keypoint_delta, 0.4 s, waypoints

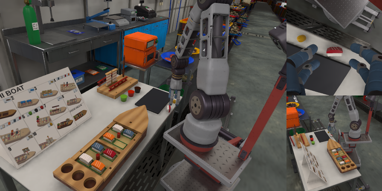R 245 607 973, 4 100 -1, -7 -1 -100, 65, tips 18 -41 147, 18 40 147, -18 40 146, -18 -41 146. Base. Camera 1507, 5 52 85, 100 -10 0

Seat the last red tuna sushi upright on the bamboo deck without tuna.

R502548499500500495501499505t500504500i500497500m500497500r500504500
